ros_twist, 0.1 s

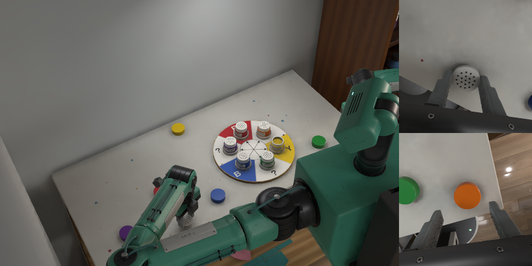R 433 -269 78, 0 1 -100, -1 -100 -1, 69. L 344 417 24, -1 0 -100, 51 -86 -1, 40. Base. Camera -598 686 1465, 65 -23 -73, -38 -92 -4

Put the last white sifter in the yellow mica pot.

right_twist: {linear: {x: 0.000, y: 0.000, z: 0.000}, angular: {x: 0.00, y: 0.00, z: 0.00}}
right_gripper: {position: 0.069}
left_twist: {linear: {x: 0.022, y: -0.057, z: 0.183}, angular: {x: 0.00, y: 0.00, z: 0.00}}
left_gripper: {position: 0.031}
cmd_vel: {linear: {x: 0.000, y: 0.000}, angular: {z: 0.00}}
